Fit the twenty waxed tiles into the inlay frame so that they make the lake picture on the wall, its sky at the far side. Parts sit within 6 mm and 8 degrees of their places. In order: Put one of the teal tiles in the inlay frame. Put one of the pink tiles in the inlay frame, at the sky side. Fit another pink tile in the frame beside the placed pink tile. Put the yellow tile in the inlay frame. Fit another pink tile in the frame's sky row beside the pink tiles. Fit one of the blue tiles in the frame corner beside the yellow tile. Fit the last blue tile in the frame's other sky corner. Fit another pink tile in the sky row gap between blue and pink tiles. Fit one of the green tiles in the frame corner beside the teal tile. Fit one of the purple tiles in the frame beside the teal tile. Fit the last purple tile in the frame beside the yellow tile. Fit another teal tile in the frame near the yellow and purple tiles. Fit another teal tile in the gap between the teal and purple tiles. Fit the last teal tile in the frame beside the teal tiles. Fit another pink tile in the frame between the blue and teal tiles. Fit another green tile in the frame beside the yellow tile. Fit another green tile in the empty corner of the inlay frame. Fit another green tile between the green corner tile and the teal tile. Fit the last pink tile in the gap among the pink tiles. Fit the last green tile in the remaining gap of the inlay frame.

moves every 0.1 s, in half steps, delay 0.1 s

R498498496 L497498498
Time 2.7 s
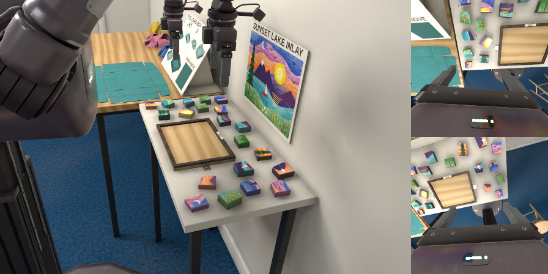C533 R512584453500600500520500402110e484494380 L475602549500600500519500402110e403524538

R498498496500502500500
R499498494501504498500
R500500487501516498500e494494498
R503500477500530500500e497494490
R507498465500550500500
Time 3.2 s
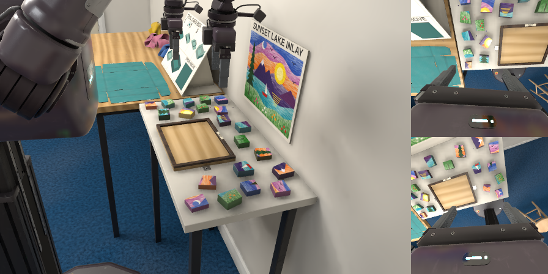C533 R512584451501600500511500401110e483494379 L475603549500600500519500402110e403524538

R511498450502570501500
R517500440502586501500
R518500432500598500500
R517498430500604500500
R517498430500608500500
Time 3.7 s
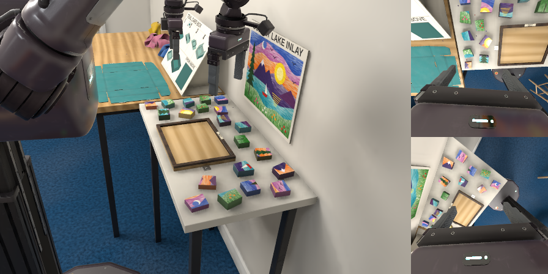C533 R517584436500600500438500421110e489496367 L475602549500600500519500402110e403524538

R517500430499608502500
R519500428500608500500e508510448
R519500428500608500500e495502448
R517498427500608500500e497506449
R517498427500608500500e492504453
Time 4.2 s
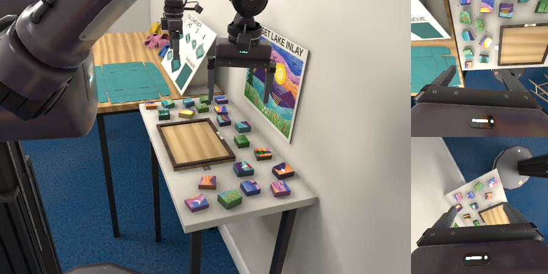C533 R522584417500600500401500513110e493499350 L475603549500600500519500402110e403524538

R519498428500608500500e493506454
R519498428500608500500e488502457
R519500428500608500500e489504459
R519500428500606500500e492510458
R519500428500606500500e486506463
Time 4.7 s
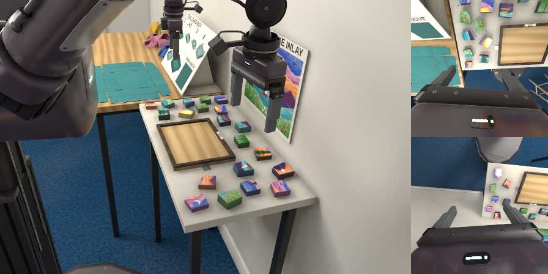C533 R528584398500600501460500592110e489501335 L475602549500600500519500402110e403524538

R519500428500608500500e484508465
R517498430500608500500e490514464
R519504428500608500500e486508469
R520510429500606500500e488510470
R518518432500600500500e496522469
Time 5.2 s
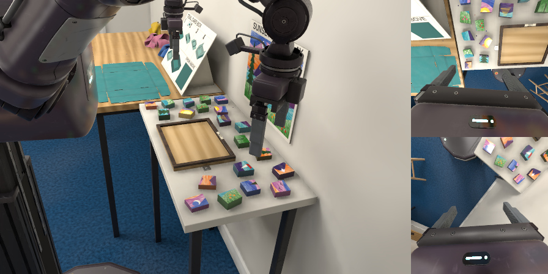C533 R534585379500600500558499581110e485503323 L475602549500600500519500402110e403524538

R515526438500592500500e502528471
R511530450499574502500
R508528463500554500500
R505522478500534500500
R500514487500516500500
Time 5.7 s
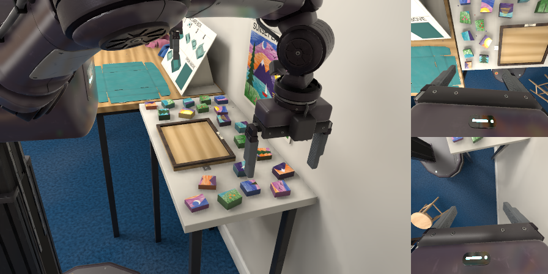C533 R538592366500600501597500524110e484510315 L475602549500600500519500402110e403524538

R499506494
hold
R498500499500500500500
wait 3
R497498498
R495498496
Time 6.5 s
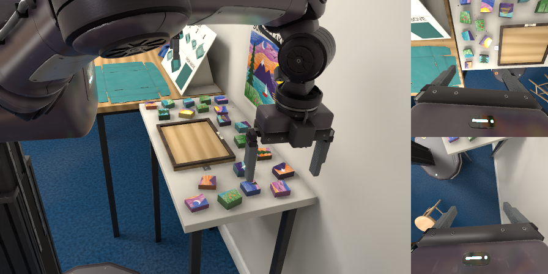C533 R538594365500600500598500519110e485511314 L475602549500600500519500402110e403524538

hold
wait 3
L497500498
L498502496498500499500
L499504494495502496500
L501506493495502493500
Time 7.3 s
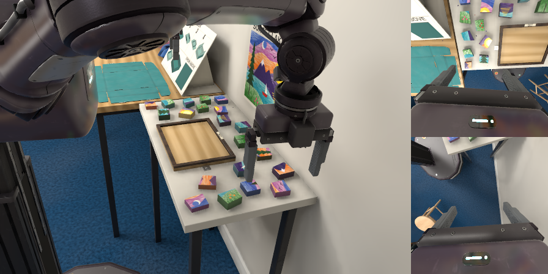C533 R538594365500600500598500520110e484511314 L475603549500600499519499402110e403524538

L502506491495502493500
L503508490494504495500e497524508
L506512487491506493500e495532509
L511514483490506490500e494532508
R497500498 L515514481490508490500e497532508
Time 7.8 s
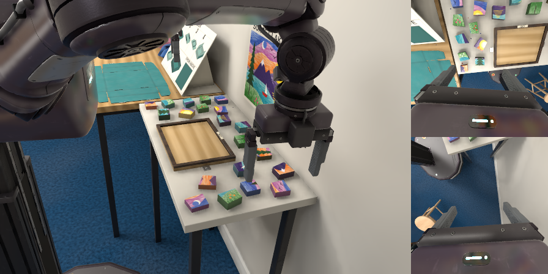C533 R538594365500600500598500520110e484511314 L477606547506600492515492402110e400529539

L517516475489510489500e501536508
L524516470489512489500e503540510
L530514465488514486500e508542509
L532516459488516486500e511544509
L537512453488518486500e514548511
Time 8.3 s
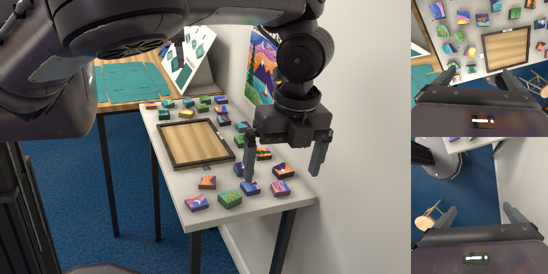C533 R537594365500600500598500519110e484512313 L483610540515597481504480402110e400538541

L541512448488520486500e525548510
L543508442488524486500e529542508
L542506437488526486500e533538506
Re503502502 L542504431490528487500e539534505
L540502427493532487500e545530505
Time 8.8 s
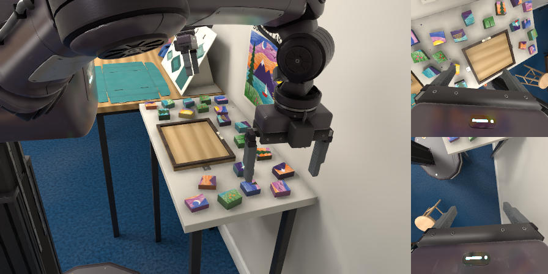C533 R538594365500600500598500520110e484511313 L495613526522591466480470407110e406549543

L542496418494538488500e556524503
L533496419495538491500e557512502
L527492427497536490500e556506501
L522488431502538491500e560500499
L518488435503538492500e559488496
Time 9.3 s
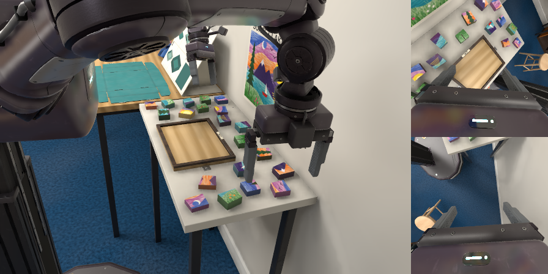C533 R538594365500600500598500520110e484512313 L505613506518587454448469420110e419553544

L517486442506536492500e558478495
L513484451511536493500e556472493
L509484459512536494500e557470486
L506484469512534494500e550464486
L506482479515532494500e541454487
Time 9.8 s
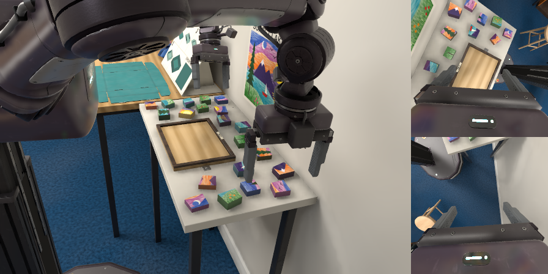C533 R538594364500600500598500519110e484512313 L510610491507590457421478442110e433547542

L504482488518528494500e540452481
L500482497518526496500e533448480
L499480504520524498500e529446479
L500478513520520498500e525448479
L501478518520518498500e519450479
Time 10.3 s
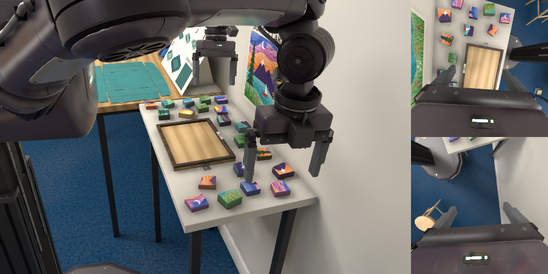C533 R538594364500600500598500519110e484512313 L511605489501596471408489463110e442534538

L500478523520516498500e515452478
L497478523517514498500e509454479
L497478523517512498500e506456479
L497478526516508500500e506460479
L496480525513506500500e504468482
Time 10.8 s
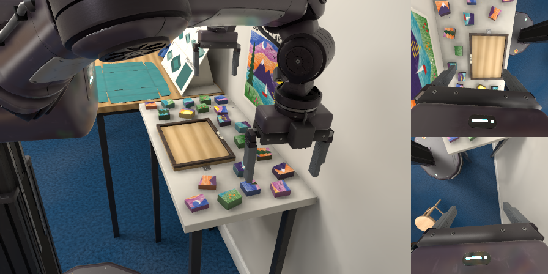C533 R538594364500600500598500520110e484512313 L512599495500599488403497476110e443521533

L497480523511506499500e501470483
L497484520511504499500e502474484
L496486515508504499500e503480487
L496488512506502499500e503484490
L497492508504500501500
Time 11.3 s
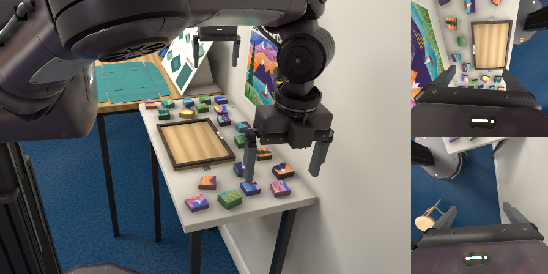C533 R538594364500600500598500520110e484512313 L511595501500600498402500480110e442513529

L498496503503500500500
hold
hold
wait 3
L496498499
hold
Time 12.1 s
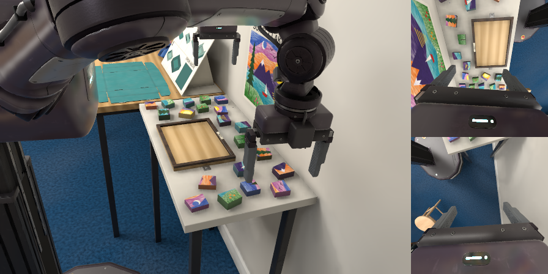C533 R538594364500600500598500520110e484512313 L511594502500600500402500481110e442512529

hold
hold
B500503501
B501512505
B503524510
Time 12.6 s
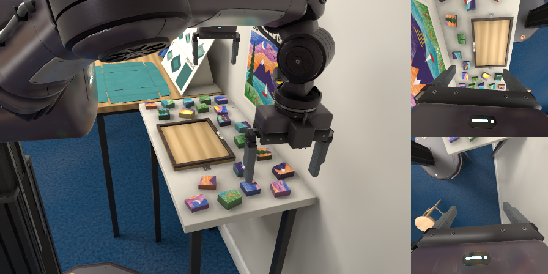C533 R538594365500600501598500520110e484512314 L511594503500600500402500480110e442512529

B504536514
B505546518
B505553521
B505556523
B505556523
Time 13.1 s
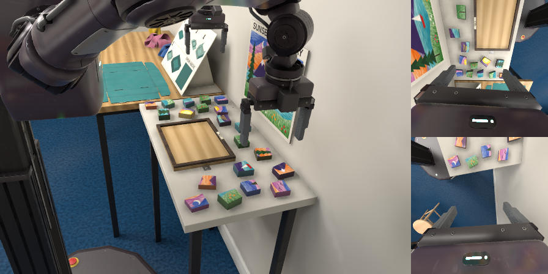C533 R538594398500600500597500526110e488511339 L502594534500600500403500474110e432512552

B505553521
B505548519
B504540516
B503529512
B502516506
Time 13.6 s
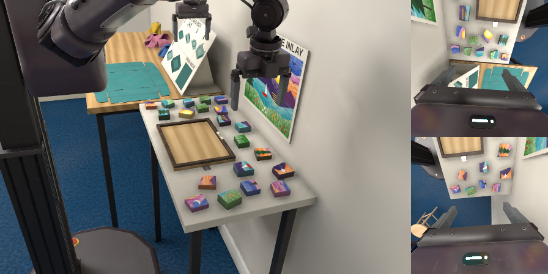C533 R535594434500600500594500533110e490512373 L489594567500600500406500467110e418512580

hold
hold
hold
hold
hold
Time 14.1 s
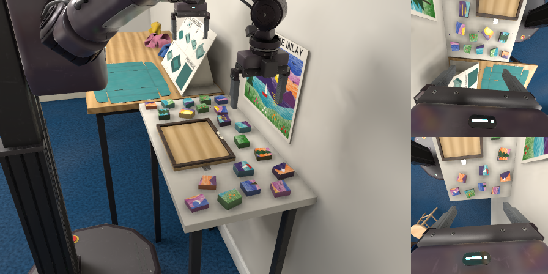C533 R535594435500600501594500533110e490512377 L489593567500600500406500467110e417512584

hold
hold
hold
hold
E494498
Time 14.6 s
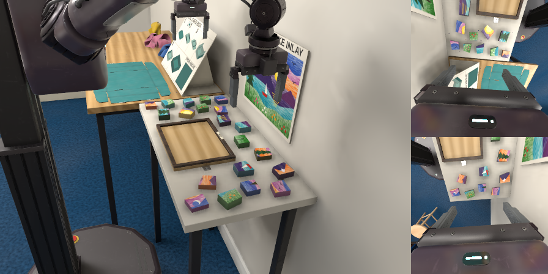C533 R535594436500600500594500534110e490512378 L488594569500600500406500466110e416512585

E474493
E444484
E418477
E408474
E421477
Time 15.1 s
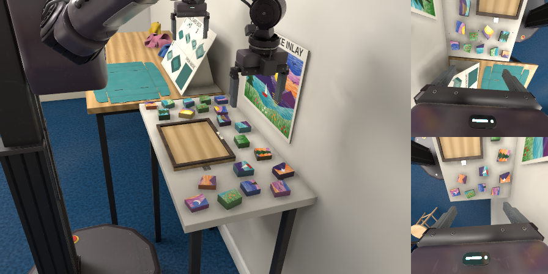C533 R535594436500600500594500534110e490512378 L488594569500600500406500466110e416512584

E450485
hold
hold
hold
hold
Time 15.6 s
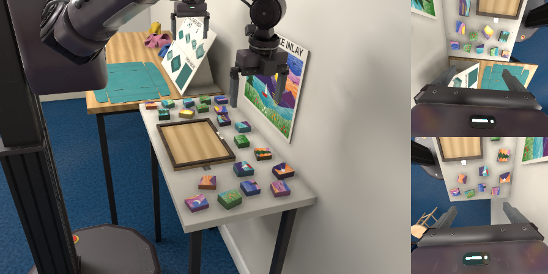C533 R535594436500600500594500534110e490512378 L488594568500600500406500466110e416512584

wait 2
R500504500500504500460 L502504494500496500460
R504512499500510500460 L508512488500490500460
R511530498500524500460 L526530473500476500460
R520548498500540500500 L543548458500462500500
R529564497500552500500 L556564445500450500500
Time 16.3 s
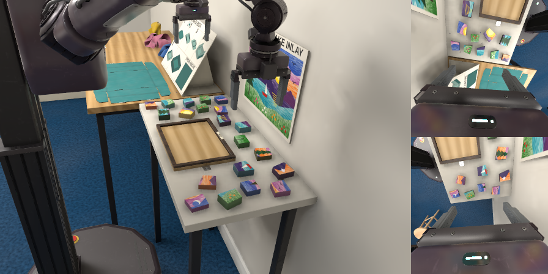C533 R536597436500600500597500525110e491513378 L491597566500600500410500457110e421513584

R533572497500558500460 L565572438501442498500
R532574499501560498473 L564574434501442498500
R530574500501560498500e530534523 L564574434499442497460e589542458
R528574499500560500500e530544523 L563574435499440497470e586546450
R529574497500560500500e531556521 L563574435501440498500
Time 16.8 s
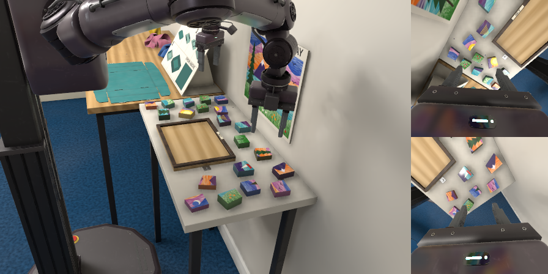C533 R545617436499600500596501471059e499523382 L509617549499600500443500418071e443522576

R530574498499560497500 L565574436501440498500
R532572499499560497500 L565574436499440497500
R530574500501560498500 L565576438498440499500
R530572500501560498500e522564529 L562572439500442500500
R525564501500554500500 L556564444501448498500
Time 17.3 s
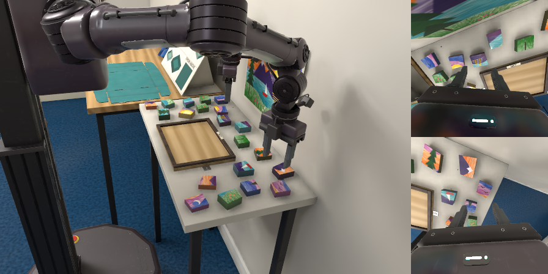C533 R555638435500600500564500423059e506537388 L527638531499600500497500400056e464539558

R520554498500546500500 L547554451501454498500
R513534500501530498500 L530534470501470498500
R505516504501514498500 L513516488501486498500
R499502502501506498500 L502504501501494498500
hold
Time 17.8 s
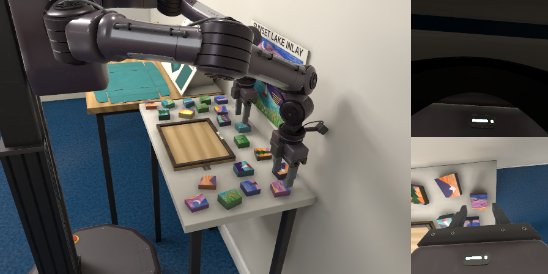C533 R560651435500600500533500405059e508547393 L539651520499600500531500405056e472553540

hold
hold
hold
hold
R495496502 L495498502
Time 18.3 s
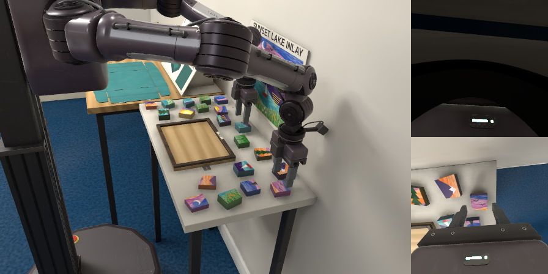C533 R560651435500600500532500405059e508547392 L539651520499600500532500405056e472553540

R496496505 L494498506
hold
hold
R496498501
hold
L496502501
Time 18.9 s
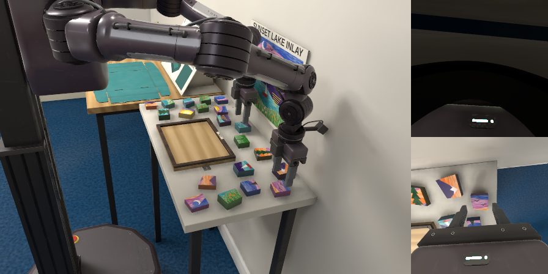C533 R560651436500600500532500405059e508547393 L539651521500600500532500405056e472553540

L494508498
L494516498499498497500
L496526499
L496528501
L496520501
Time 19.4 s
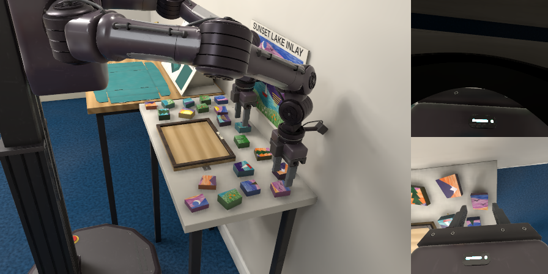C533 R560651436500600500532500405059e508547393 L539655520500600500533500406056e472556540

L496512501500500500460
L496506501500500500460
L496502501500500500460
hold
L496500501500500500460
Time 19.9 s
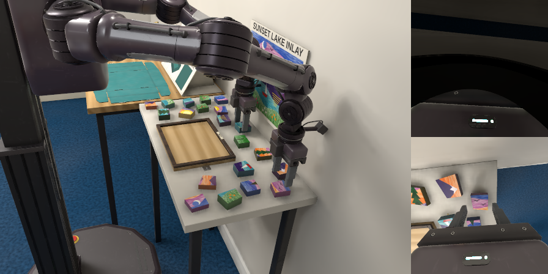C533 R560651436500600500532500405059e508547393 L539659520500600500533500406054e472558538

L494500500500500500460
hold
hold
L495500502
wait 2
L495486502
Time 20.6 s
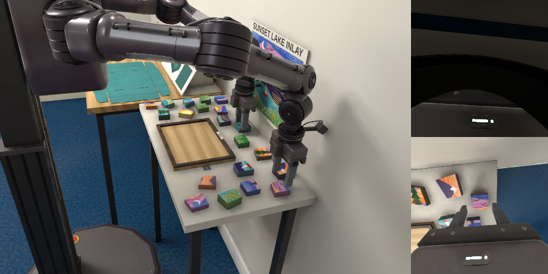C533 R560651436500600500532500405059e508547393 L539659520500600500533500406040e472558538

L495470502
L496452501e499468504
L494444500500502500500
L494450500500506500500
L492464497500510500500
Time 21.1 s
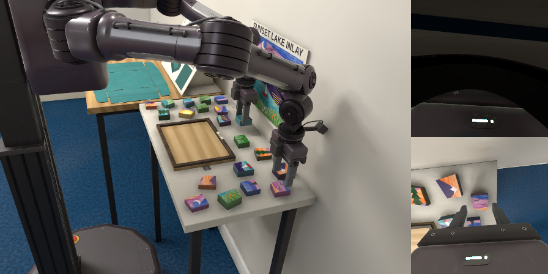C533 R560651436500600500532500405059e508547393 L539650520500600500532500405040e472552541

L491482497500522500500
L488494492500534500500
L484498486500550500500
L479498482500566500500
L476498477500580500500e501478490
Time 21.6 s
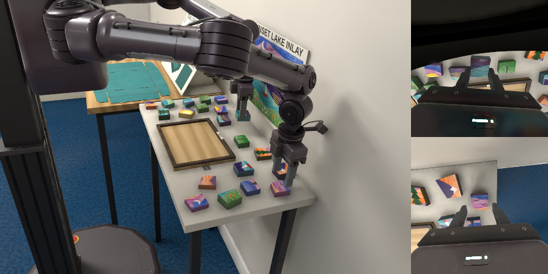C533 R560651436500600500532500405059e508547393 L537646518500600500506500400040e471547543

L473498475500590500500e502470488
L473496474500598500500
L472498471500602500500e501486490
L470500470500604500500e501494492
L472498471500604500500e500492494
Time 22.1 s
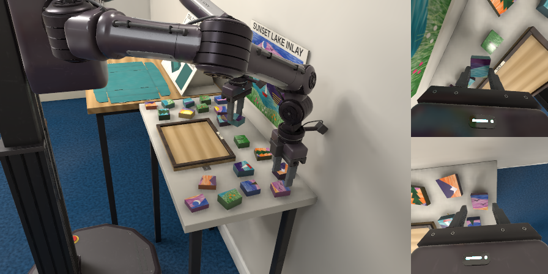C533 R560651436500600500532500405059e509547393 L530646510500600500427500432040e471540542

L472498471500604500500e501486485
L472498471500604500500e501486485
L472498471500606500500e503492486
L473498469500606500500e502492488
L472500471500604500500e502496488
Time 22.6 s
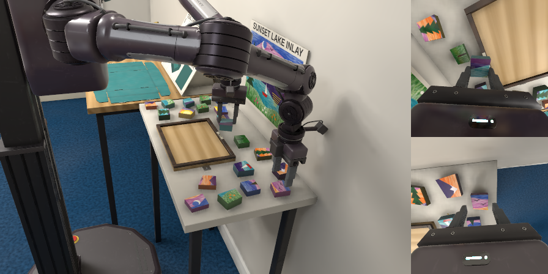C533 R560651436500600500532500405059e508547393 L524645502500600500403500525040e471536540

L472500471500604500500e501492485
L472498471500604500500e502492484
L472496471500606500500e502490484
L470498470498606499500e503496486
L472498471498604499500e502494482
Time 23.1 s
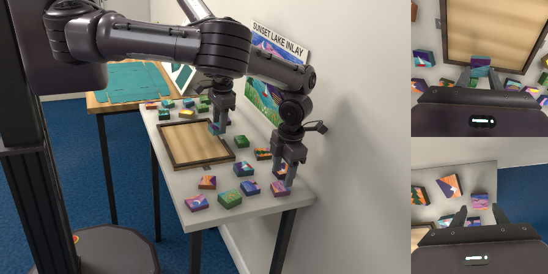C533 R560651436500600500532500405059e508547393 L517646493500600500469500595040e471532537

L472498471500604500500e502496482
L472498471500606500500e503502484
L473500469500606500500e504508489
L472500471500604500500e504508489
L472498471500604500500e503504486
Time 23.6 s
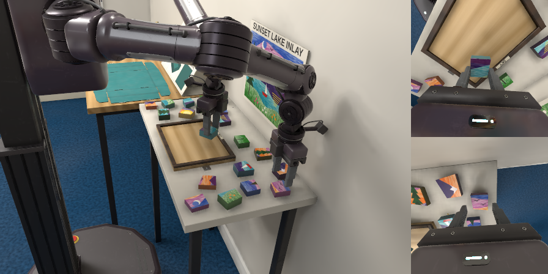C533 R560651436500600500532500405059e508547393 L510646485500600500564500577040e471531533

L472498471500606500500e503504486
L472498471500606500500e503506484
L472498471500604500500e503506484
L472498471500604500500e503508484
L474500472500602500500e504512489
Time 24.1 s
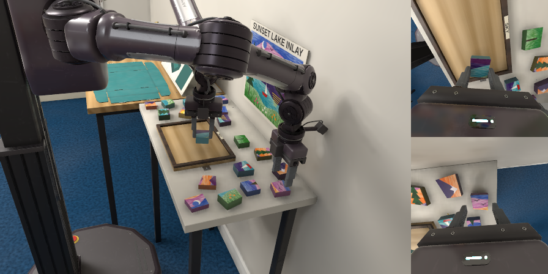C533 R560651436500600500532500405059e508547393 L503645477500600500599500488040e472532530

L475500474500596500500e502502482
L476502477500586500500
L480506480500572500500
L484510486500556500500
L488512492500540500500
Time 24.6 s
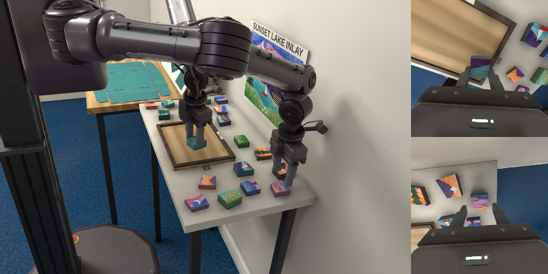C533 R560651436500600500532500405059e509547393 L497647469500600500556500417040e472531524

L492514493500528500500
L495510496500516500500
L496506499
L497502501
L497500501498500499500
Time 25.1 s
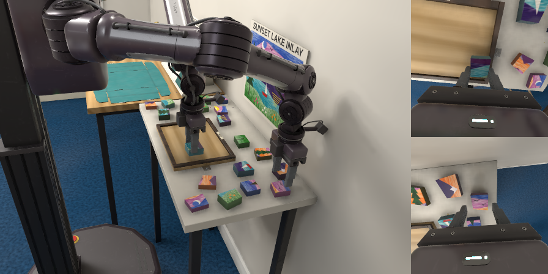C533 R560651436500600500532500405059e509547393 L495650467500600500535500406040e472531520

hold
hold
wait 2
L498498499
hold
hold
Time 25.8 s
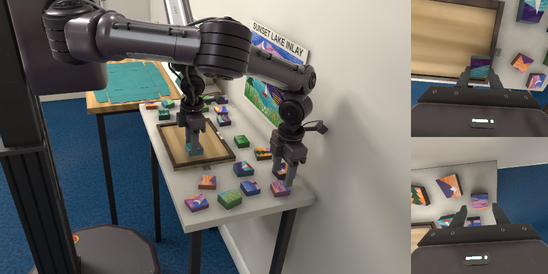C533 R560651436500600500532500405059e509547393 L495650467500600500535500406040e472531520

hold
R496506501 L499504502501502498500
R496514501500502500500 L500510500
R496524499 L498516499500502500500
R498530499500502500500 L497520501e506528500
R497528501 L497518501e506530506
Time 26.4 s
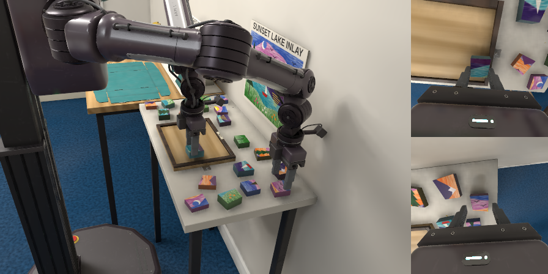C533 R560654435500600500531500405059e509549393 L495652467500600500533500406040e472532519

R497520503500500500460 L499512502500500500514e504524506
R497508501500500500460 L497506501500500500507e503516499
R496502499500500500460
L497500501
hold
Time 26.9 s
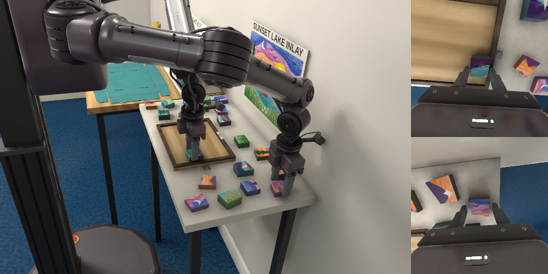C533 R560659436499600500531500405059e509552395 L496656467500600500533500406054e473537520

R497498501498500499460
R497498501498500499490
R497498501500500500490
R497498501500500500490 L497498501
hold
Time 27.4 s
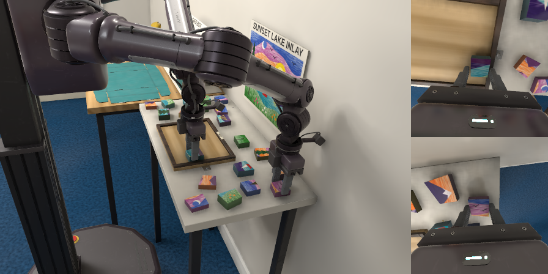C533 R560660435500600500531500405044e509552395 L496656467500600500533500406047e473537520

hold
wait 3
R497486501 L497490501
R496470501 L497482501
R495452502 L496474505500498500500
R494444504 L490472511500494500508
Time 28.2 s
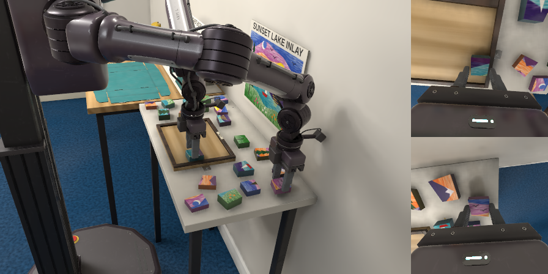C533 R560656435500600500531500405044e509551394 L496653467500600500533500406047e473536521

R486450516 L480480533500484500500
R474464531 L468490559500472500500
R460480552e504488512 L457496585500460500500
R447492570500498500500e507494522 L446498604500450500500
R438498578e509500529 L441500613500446500500
